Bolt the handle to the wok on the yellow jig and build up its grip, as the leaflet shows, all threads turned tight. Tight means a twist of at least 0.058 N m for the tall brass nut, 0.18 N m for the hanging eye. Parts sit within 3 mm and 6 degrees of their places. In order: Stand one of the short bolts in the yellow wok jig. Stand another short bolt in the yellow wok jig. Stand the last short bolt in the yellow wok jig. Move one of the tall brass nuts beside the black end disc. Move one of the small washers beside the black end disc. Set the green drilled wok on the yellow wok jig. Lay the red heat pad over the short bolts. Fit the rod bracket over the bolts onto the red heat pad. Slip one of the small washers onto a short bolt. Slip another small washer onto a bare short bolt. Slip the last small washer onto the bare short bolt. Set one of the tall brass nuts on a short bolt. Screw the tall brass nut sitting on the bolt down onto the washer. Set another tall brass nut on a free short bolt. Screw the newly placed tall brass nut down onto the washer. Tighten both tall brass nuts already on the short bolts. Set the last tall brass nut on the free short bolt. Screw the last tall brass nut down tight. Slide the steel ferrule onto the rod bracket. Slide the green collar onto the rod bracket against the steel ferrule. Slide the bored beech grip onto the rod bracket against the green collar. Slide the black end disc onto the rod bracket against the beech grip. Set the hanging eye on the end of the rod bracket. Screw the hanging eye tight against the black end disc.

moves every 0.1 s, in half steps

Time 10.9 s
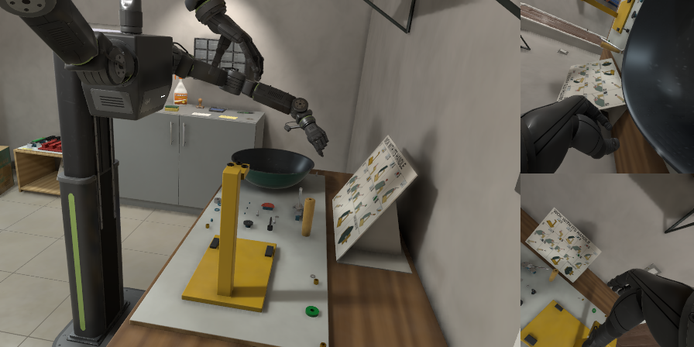C519 R486521465500600501599500486081t513490603i518589604m503590605r489590602l476588586e395487438 L563603612551586496489511599007t512475604i513447605m505463562r492466556l482467550e472547655

B499542500
B499546500
B500543500
B500531500
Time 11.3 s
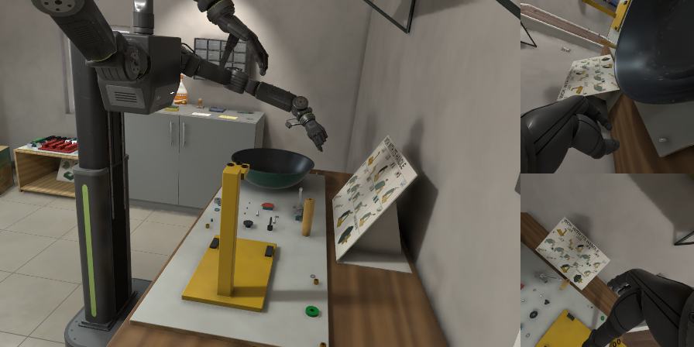C519 R489520489500600499599500486081t513490603i518589604m503590605r489590602l476588586e397486456 L566604635551586494489513599007t512475604i513447605m505463562r492466556l482467550e474547674

B500514500
hold
hold
hold
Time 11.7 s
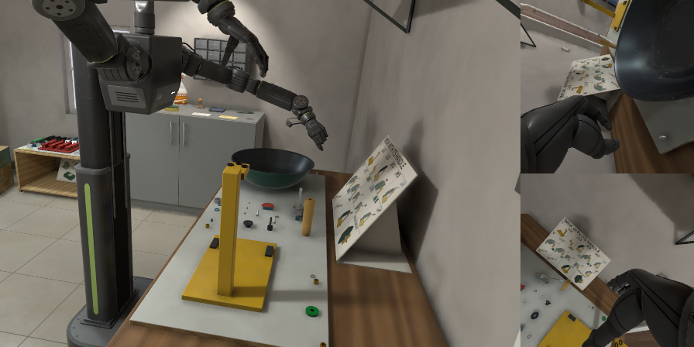C519 R489521486500600501599500485081t513490603i518589604m503590605r489590602l476588586e397487459 L566603633551586495490511599007t512475604i513447605m505463562r492466556l482467550e475547677

hold
hold
hold
hold
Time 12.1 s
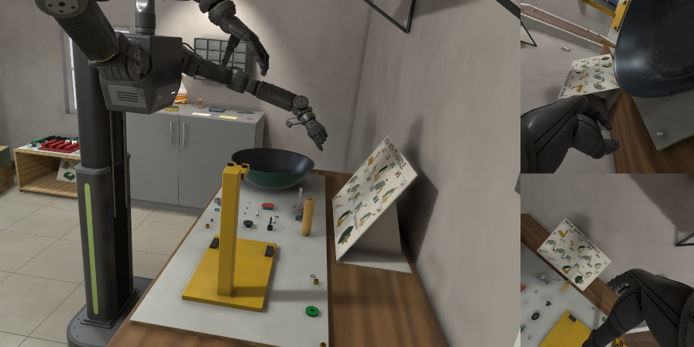C519 R489521489500600500599500486081t513490603i518589604m503590605r489590602l476588586e398487459 L566604635551586495489512599007t512475604i513447605m505463562r492466556l482467550e475547677

hold
hold
hold
hold
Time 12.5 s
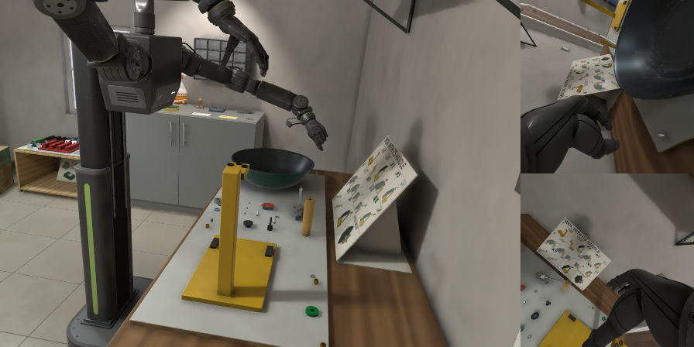C519 R489521488500600500599500486081t513490603i518589604m503590605r489590602l476588586e397487459 L566604634551586495489512599007t512475604i513447605m505463562r492466556l482467550e475547677

L498514504
L497530502
L497554502
L498570501
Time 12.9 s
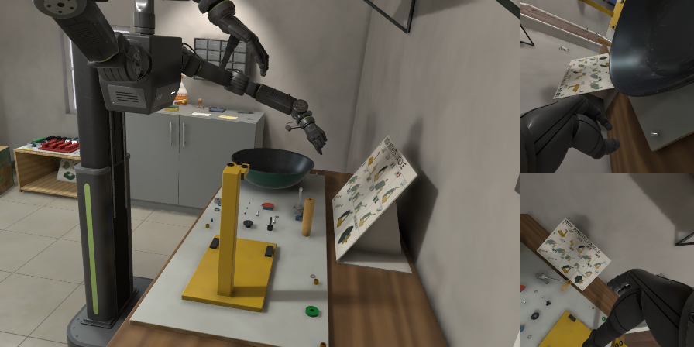C519 R489521488500600500599500486081t513490603i518589604m503590605r489590602l476588586e397487459 L566610635551586495489512599007t512475604i513447605m505463562r492466556l482467550e475550676

L497578502
L498574501
L498560501
L497544499
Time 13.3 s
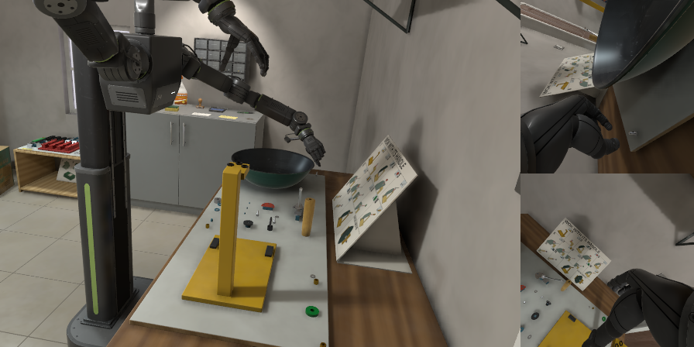C519 R489521488500600500599500486081t513490603i518589604m503590605r489590602l476588586e397487459 L567622635551586495489512599007t512475604i513447605m505463562r492466556l482467550e476557670

L496526501
hold
hold
hold
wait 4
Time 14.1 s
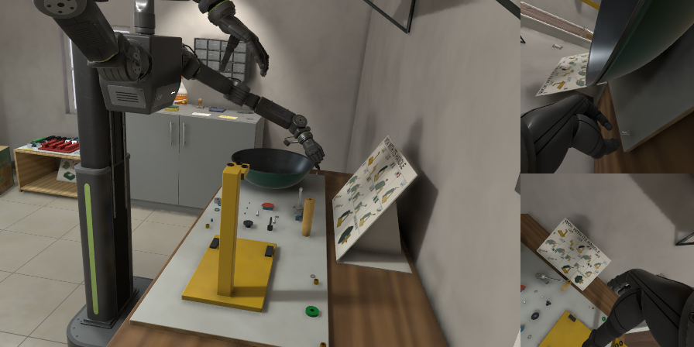C519 R489521488500600500599500486081t513490603i518589604m503590605r489590602l476588586e397487459 L566624635551586495489512599007t512475604i513447605m505463562r492466556l482467550e476559668

hold
L499512498
L498526497
L497534495
L495530496
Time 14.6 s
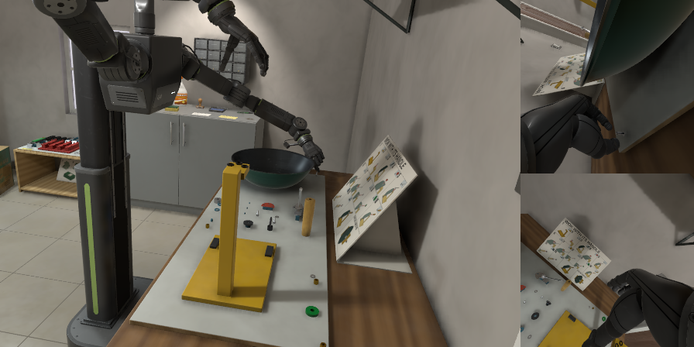C519 R489521488500600500599500486081t513490603i518589604m503590605r489590602l476588586e397487459 L566628635551586495489512599007t512475604i513447605m505463562r492466556l482467550e477561665

L496518498
hold
hold
hold
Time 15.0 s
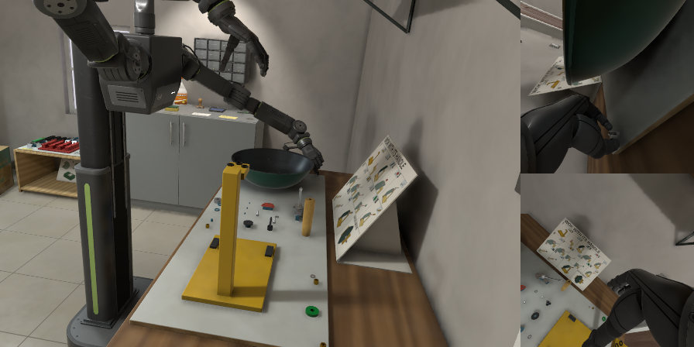C519 R489521488500600500599500486081t513490603i518589604m503590605r489590602l476588586e397487459 L566630635551586495489512599007t512475604i513447605m505463562r492466556l482467550e477563663

Lt500497500i500503500
Lt500495500i500505500
Lt500495500
Lt500495500i501505500
Lt500495500i501505500
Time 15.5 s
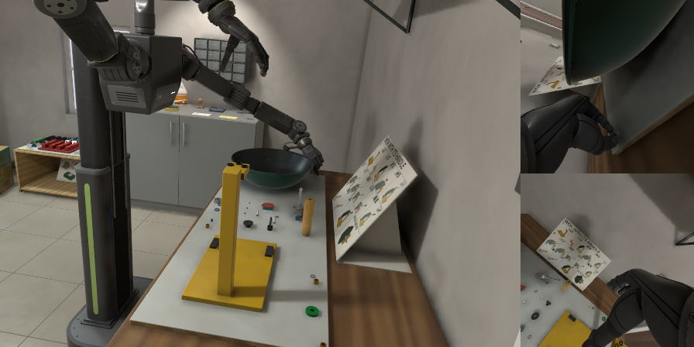C519 R489521488500600500599500486081t513490603i518589604m503590605r489590602l476588586e397487459 L566630634551586495489512599000t513470605i513452606m505463562r492466556l482467550e477563663

Lt500495500i501505500
Li500505499
Lt501496498i501505498m500500499r500500499
L498500501t501495498i501505498m500500498r500500498l500500498
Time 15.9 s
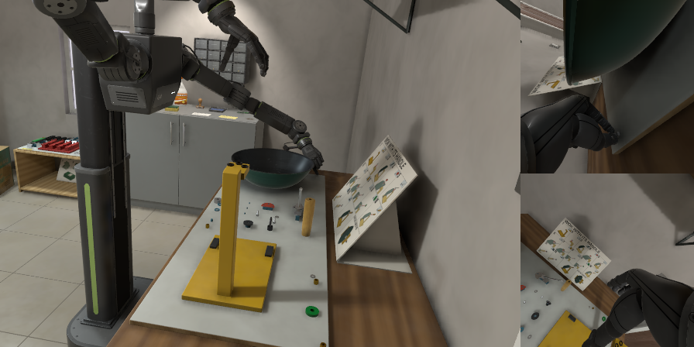C519 R489521488500600500599500486081t513490603i518589604m503590605r489590602l476588586e397487459 L566630635551586495489512599000t512468605i514455606m505463562r492466556l482467550e477563663

Lm500500497r500500497
hold
Lm500500497r500500498l500500498
hold
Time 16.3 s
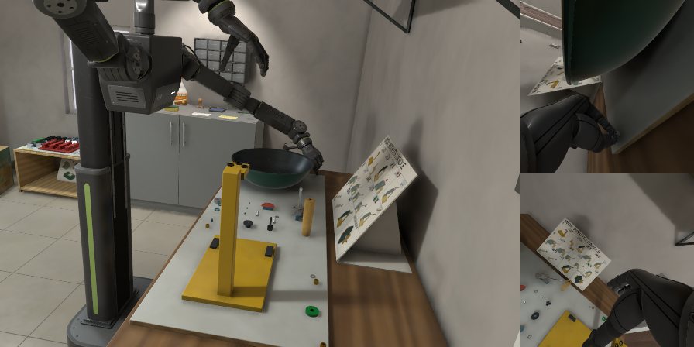C519 R489521488500600500599500486081t513490603i518589604m503590605r489590602l476588586e397487459 L566630635551586495489512599000t513468605i514455606m505463559r492467553l482467548e477563663

L497486499
L497468499e498478523
L498438497499502498500r500499499e498462540
L498406489500504500500
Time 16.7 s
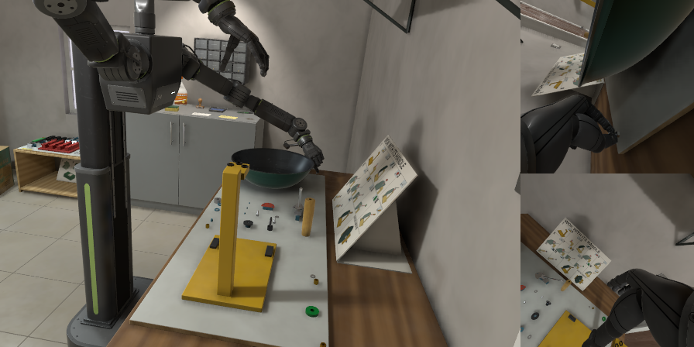C519 R489521488500600500599500486081t513490603i518589604m503590605r489590602l476588586e397487459 L566627634551586495489512599000t513468605i514455606m505463558r492467552l482467547e476560667

L492390469500508500500
L477392443500510500500
L461406420500510500500
L449418402498510501500
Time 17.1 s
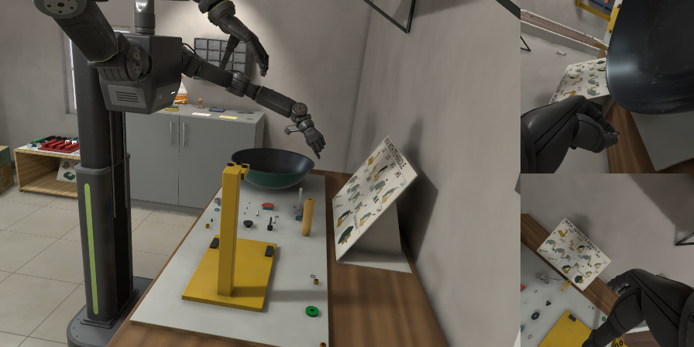C519 R489521488500600500599500486081t513490603i518589604m503590605r489590602l476588586e397487459 L564608627551586493494512599000t513468605i514455606m505463558r492466551l482467546e475550675

L442428395498512501500e501450519
L439432390498512501500e510448508
L437434391498512501500e514448500
L437434388500512500500
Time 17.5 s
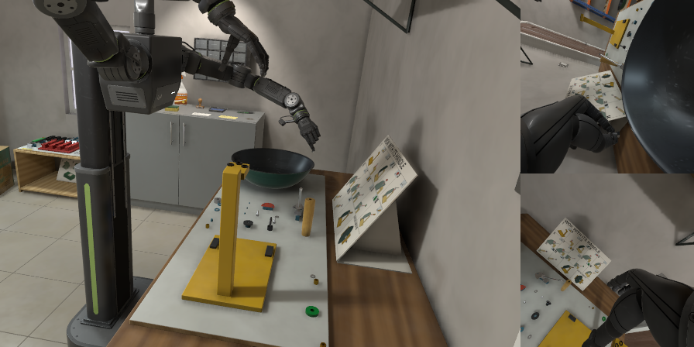C519 R489521488500600500599500486081t513490603i518589604m503590605r489590602l476588586e398487459 L554597608550586490500512599000t513468605i514455606m505463558r492466551l482467546e476541678

L436434389500512500500
L436434389498512501500
L437434391498510501500
L437434391498510501500e531454463
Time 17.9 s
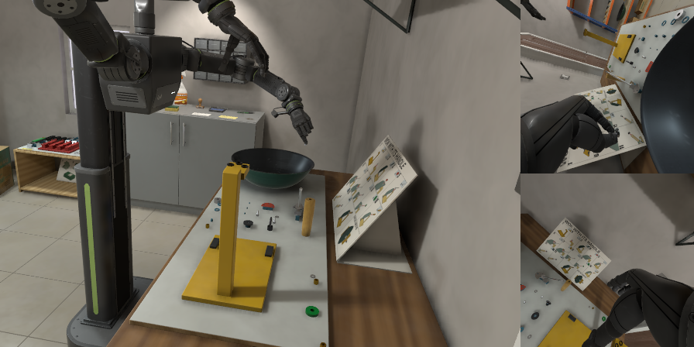C519 R489521488500600500599500486081t513490603i518589604m503590605r489590602l476588586e398487459 L544586590550586487507512599000t513468605i514455606m505463558r492466551l482467546e480533675

L437436391500512500500e533452456
L437434391500512500500
L437436391498512501500
L437434391498510501500
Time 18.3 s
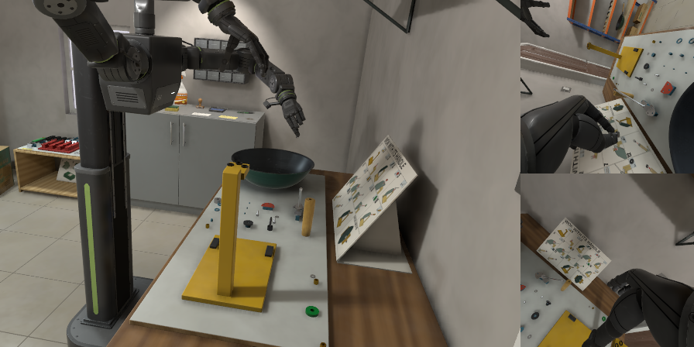C519 R489521488500600500599500486081t513490603i518589604m503590605r489590602l476588586e398487460 L533575571549586484513512598000t513468605i514455606m505463558r492466551l482467546e485526667

L437436391498512501500
L437438391500514500500
L436444389500518500500e528466419
L433450388500520500500
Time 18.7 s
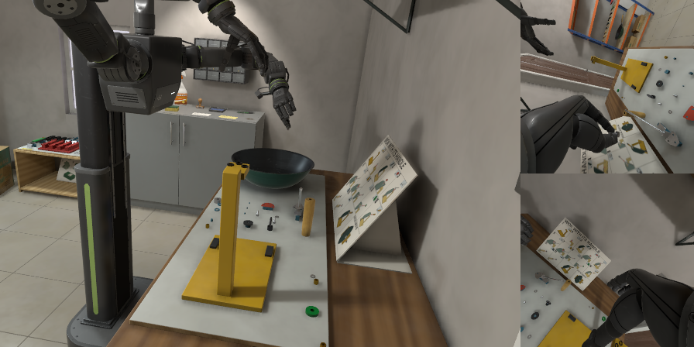C519 R489521488500600500599500486081t513490603i518589604m503590605r489590602l476588586e397487460 L524566554547586481519512597000t513468605i514455606m505463558r492466551l482467546e491520654

L430454388498524501500
L430456388497526499500
L431458390497526499500
L435460395497526499500e508482403
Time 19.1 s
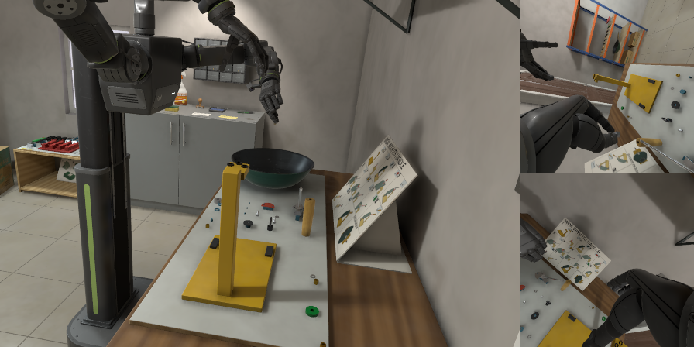C519 R489521488500600500599500486081t513490603i518589604m503590605r489590602l476588586e397487460 L513558534544586474532512594000t513468605i514455606m505463558r492466551l482467546e494517639

L442466409500522500500e504488416
L455472432500516500500e501492432
L470484458500510500500e499498460
L484490479497506499500
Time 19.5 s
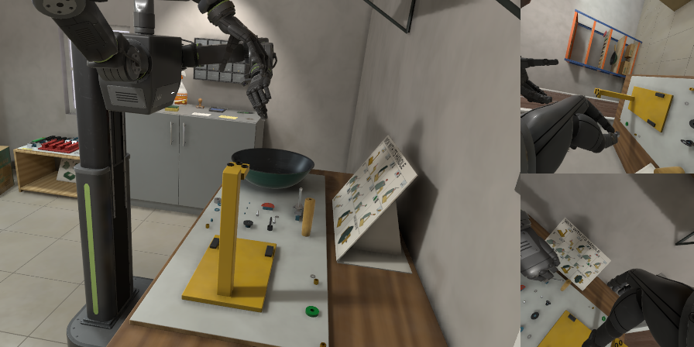C519 R489521488500600500599500486081t513490603i518589604m503590605r489590602l476588586e397487460 L503553518540586469544511589000t513468605i514455606m505463558r492466551l482467546e494514626

hold
hold
hold
hold
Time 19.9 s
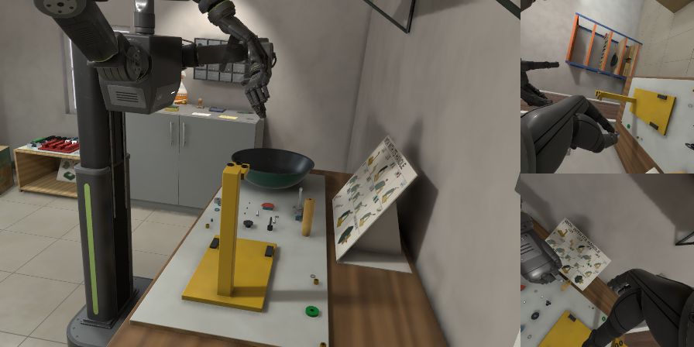C519 R489521488500600500599500486081t513490603i518589604m503590605r489590602l476588586e398486460 L502552517540586468545512588000t513468605i514455606m505463558r492466551l482467546e494515625

hold
hold
L499500506
hold
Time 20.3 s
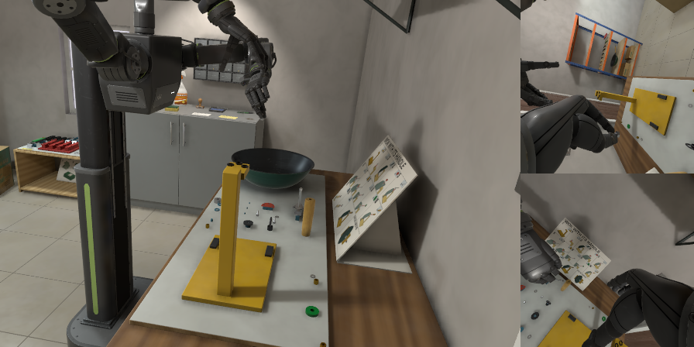C519 R489521488500600500599500486081t513490603i518589604m503590605r489590602l476588586e397486459 L503552517540586468545512588000t513468605i514455606m505463558r492466551l482467546e494515626

hold
Lt502495498i500504498
hold
hold
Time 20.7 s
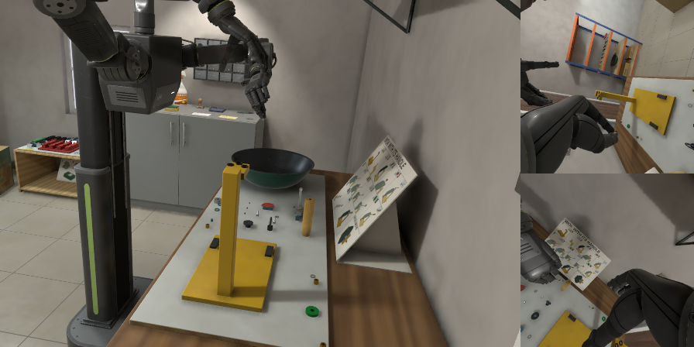C519 R489521488500600500599500486081t513490603i518589604m503590605r489590602l476588586e397486459 L503552517540586468545512588000t514468604i514454605m505463558r492466551l482467546e494515626

hold
hold
B500495500
B500487500
